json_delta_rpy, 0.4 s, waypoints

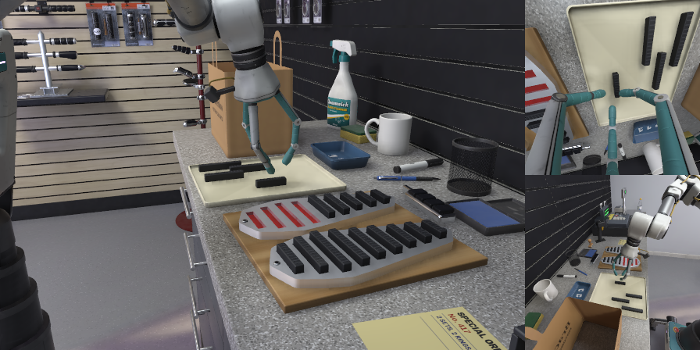R 572 -16 59, 23 17 -96, 44 86 26, 31, tips 0 -22 199, 19 11 199, -19 11 199. Base. Camera 433 -833 323, 13 94 -33, 99 -14 -1

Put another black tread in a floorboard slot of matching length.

{"arm": {"position": {"x": -32.0, "y": 106.7, "z": -4.0}, "rotation": {"roll": -9.2, "pitch": 11.1, "yaw": 30.7}, "thumb": {"thumb_x": 0.0, "thumb_y": -0.4, "thumb_z": 0.0}, "index": {"index_x": -0.2, "index_y": -0.4, "index_z": -0.1}, "middle": {"middle_x": 0.5, "middle_y": -0.4, "middle_z": 0.4}}}
